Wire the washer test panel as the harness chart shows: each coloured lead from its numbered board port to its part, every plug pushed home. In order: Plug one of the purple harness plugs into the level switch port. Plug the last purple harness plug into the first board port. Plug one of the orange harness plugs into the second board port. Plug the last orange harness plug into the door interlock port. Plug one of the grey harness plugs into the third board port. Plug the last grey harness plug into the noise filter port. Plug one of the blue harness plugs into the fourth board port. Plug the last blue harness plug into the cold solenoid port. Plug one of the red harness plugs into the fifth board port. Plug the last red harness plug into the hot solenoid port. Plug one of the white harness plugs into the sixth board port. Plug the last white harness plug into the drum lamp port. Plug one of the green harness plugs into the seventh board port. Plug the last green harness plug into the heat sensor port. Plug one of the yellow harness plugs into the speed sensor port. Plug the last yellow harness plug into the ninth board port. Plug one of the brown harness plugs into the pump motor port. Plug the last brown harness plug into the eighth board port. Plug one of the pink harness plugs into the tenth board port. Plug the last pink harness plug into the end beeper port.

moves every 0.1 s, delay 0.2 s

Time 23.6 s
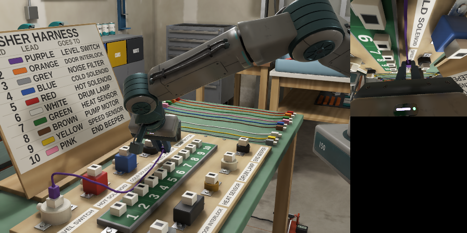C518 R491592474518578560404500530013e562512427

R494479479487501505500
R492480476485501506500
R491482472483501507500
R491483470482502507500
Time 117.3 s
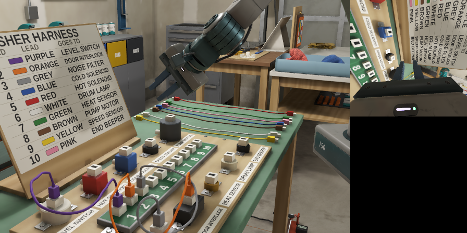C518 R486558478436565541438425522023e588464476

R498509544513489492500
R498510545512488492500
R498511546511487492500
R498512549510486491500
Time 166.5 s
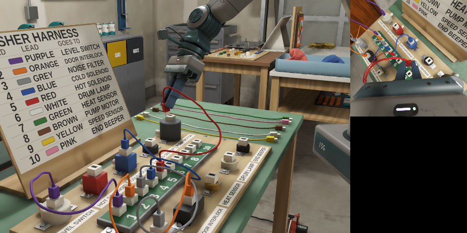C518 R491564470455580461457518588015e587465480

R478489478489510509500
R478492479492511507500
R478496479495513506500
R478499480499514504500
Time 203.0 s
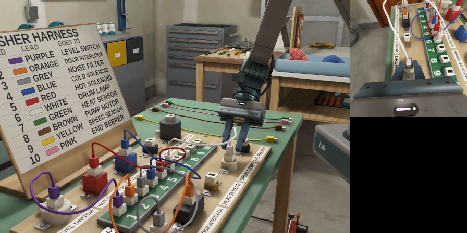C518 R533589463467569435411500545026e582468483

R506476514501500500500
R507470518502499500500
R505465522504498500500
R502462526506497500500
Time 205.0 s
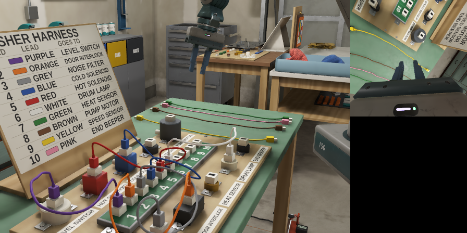C518 R513557544477597490406475476026e586467495

R484515552515488504500
R485519552515488504500
R486523551515488504500
R487526550515488505500
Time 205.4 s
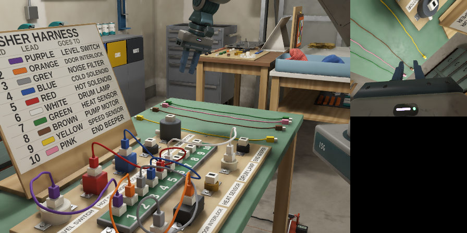C518 R506563566473596506414479455026e578474503

R487527550514488505500
R487527551514488505500
R487528551515488505500
R488527549515488505500e493527532
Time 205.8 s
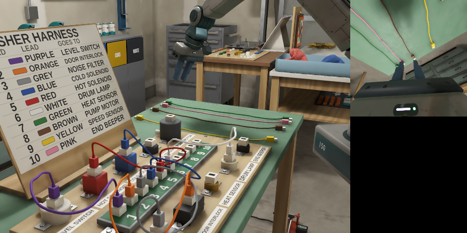C518 R501574587465592520425485436026e573483515

R488525546513489505500e496527533
R489523542512490504500e500526533
R491519535510492504500
R493515526508494503500
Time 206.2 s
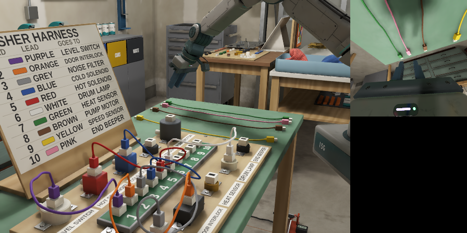C518 R496585607456585530438495422026e571495529

R495509517506496502500
R496505510504497502500
R498502504
hold
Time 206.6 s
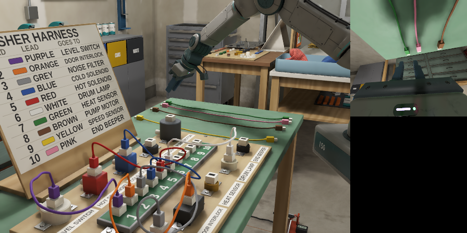C518 R493590615451580534444500417026e572501536

hold
hold
R500500500
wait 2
R500502500501499501500
R500504500502497503500
R499508501503494507500
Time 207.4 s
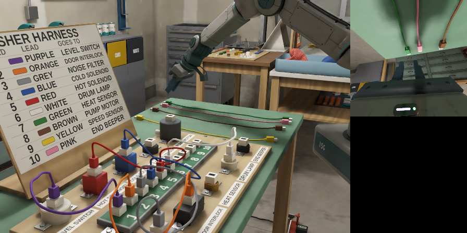C518 R493590616450580534444500417026e573501537

R499511501504491509500
R499513502505491509500
R499514501505492508500
R499514500503495506500
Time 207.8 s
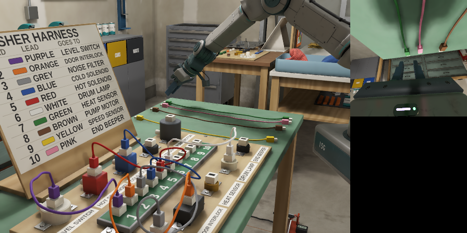C518 R493594616440573532452499412026e584504549

R500514500
R499513500501499501500
R500511500
R501507500
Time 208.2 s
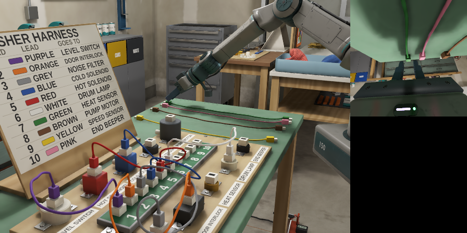C518 R492600617433567531457500410026e591511557

hold
hold
R500500500499500500474
hold
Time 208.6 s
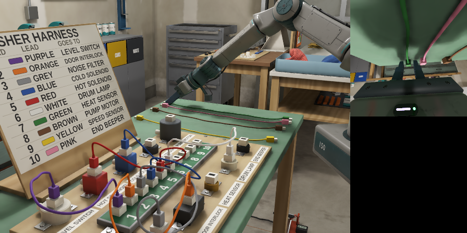C518 R492602617433567532458500409026e592512558

R500500500500500500500
hold
hold
hold
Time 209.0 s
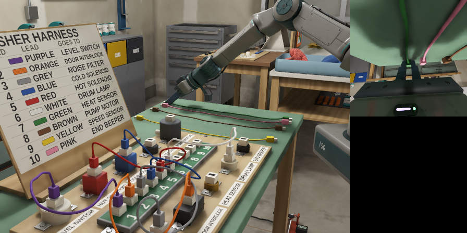C518 R492602617433567531458500409013e592512558

R500498500
R500495500
R500490499
R500485499
R500478496499501499500
R499473492497502499500
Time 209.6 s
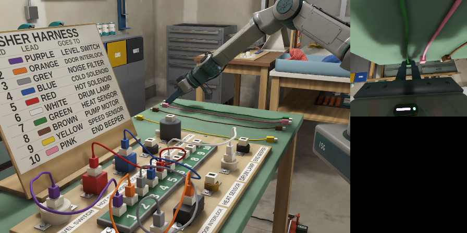C518 R492600616433567531458500409013e592509557

R498468485494504498500
R499465479492505497500
R498462472489507496500
R499461467487509495500
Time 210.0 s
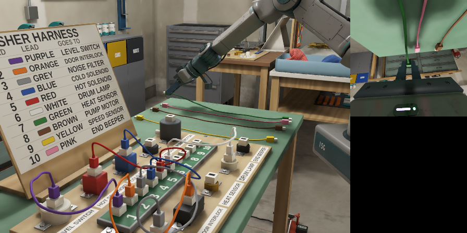C518 R492588612435570530454495411013e587497546

R498460463486510494500
R498459461485511494500
R498460459484511494500
R498461458484510494500
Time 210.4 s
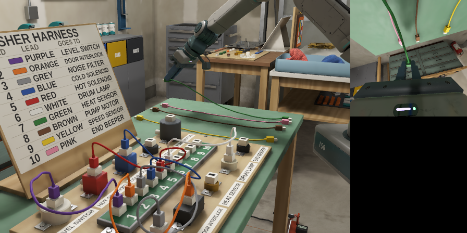C518 R491571598444579523442483420013e579484526

R499465457484510493500
R499470454485511493500
R500476451485511494500
R501481447485511494500
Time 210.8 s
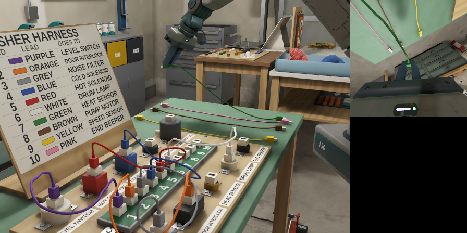C518 R491555580454588513429472436013e578477512

R502487445484510494500
R502491442484510494500
R503493441485511494500
R504494440485511494500
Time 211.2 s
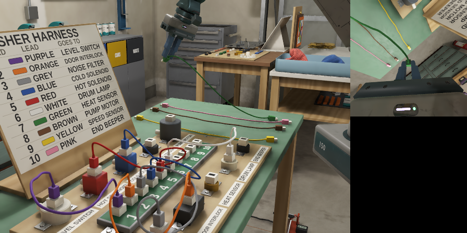C518 R492548558463593500417466455013e580472502

R503494440485511494500
R503494441485511494500
R503497441485511494500
R503500442485511494500
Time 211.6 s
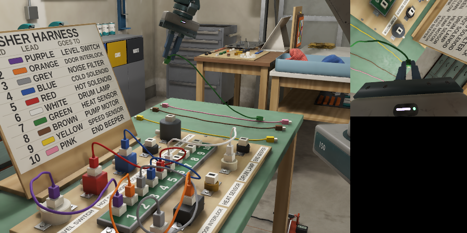C518 R493545533469594485409466477013e583468494

R503505445485511494500
R504511447484511495500
R504518449484511495500
R504524450485511495500
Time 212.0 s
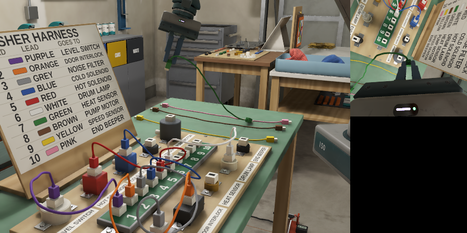C518 R495546509473592470404472499013e586466489

R503529452485511495500
R504531453485511495500e492505493
R504533455485511495500e490506493
R504533456485511496500
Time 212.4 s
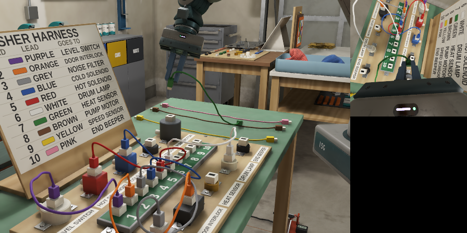C518 R497557487474585454404481521013e584467486

R503532460487510496500
R503532466489509496500
R502530473491507497500
R502527480493505498500
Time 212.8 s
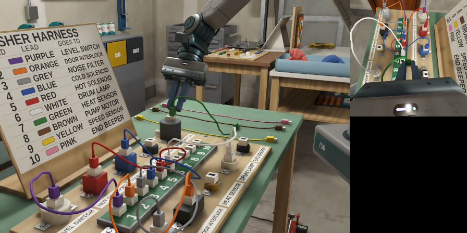C518 R498571469471576442408494538013e579470484

R501522488495504499500
R500517494
R500511497
R501507499
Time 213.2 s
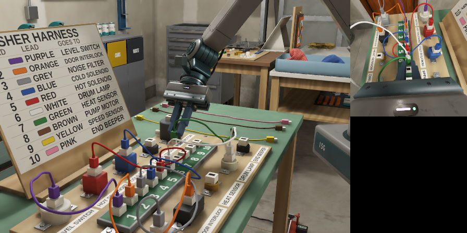C518 R498582462469571437411500545013e573474485

hold
hold
hold
hold
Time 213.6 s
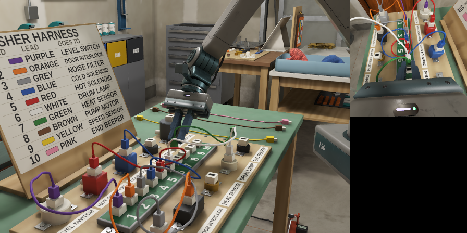C518 R499584461469571437411500545013e572475485

hold
R501504502
R503508504
R504511505
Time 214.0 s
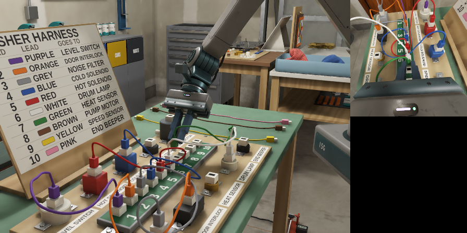C518 R499584461469571437410500545013e572475486

R503510505
R501508502
R500507500
R500507499
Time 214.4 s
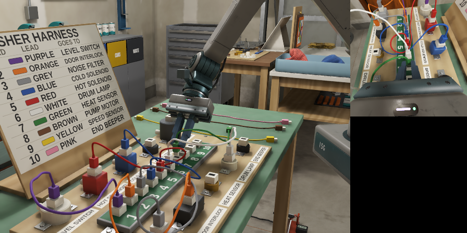C518 R500589463469571437411500545013e570477487

R500507499
hold
hold
R499504499
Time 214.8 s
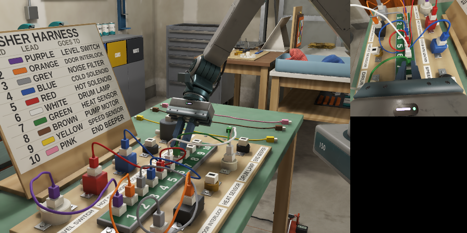C518 R500591463468571437410500545013e569478487

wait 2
R499507499501500499500
R499510498502500499500
R499513497
R499512497
